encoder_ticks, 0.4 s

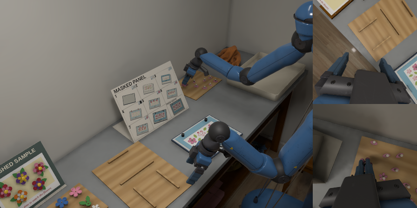R joints 38 35 67 12 -79 -31, 611 -572 68, 42 -6 -90, -13 -99 1, 8. L joints 7 15 121 2 -111 -3, 547 262 182, 42 2 -91, 5 -100 0, 94. Torso joints 658. Base. Camera 536 1093 1107, 13 -80 -59, -99 -12 -4
2481,2441,2809,2188,1145,1700,8,2124,2217,3430,2071,780,2016,94,658,0,0,2048

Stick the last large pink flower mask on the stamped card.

2407,2270,3104,2124,1042,1869,0,2124,2217,3430,2072,780,2016,94,658,0,0,2048
